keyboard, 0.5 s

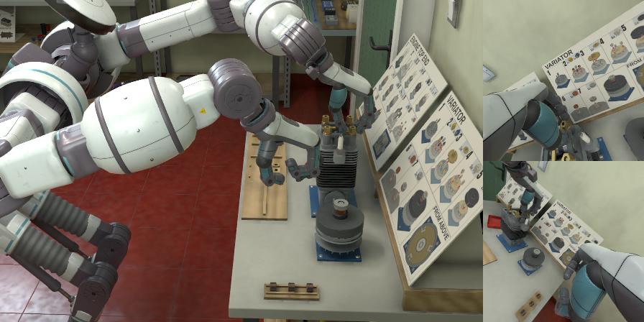R 86 610 985, 0 100 0, 96 0 29, 9, tips 24 37 133, 26 79 135, 9 54 93. L 261 655 1326, 5 100 2, -99 6 -13, 18, tips 22 -39 153, 34 -77 155, 9 -78 155. Base. Camera 896, -1 49 87, 100 1 0

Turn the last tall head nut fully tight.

L> a5 r31 w15 e1 z6 thumb 0 3 0 index 0 -3 0 middle 0 -3 0
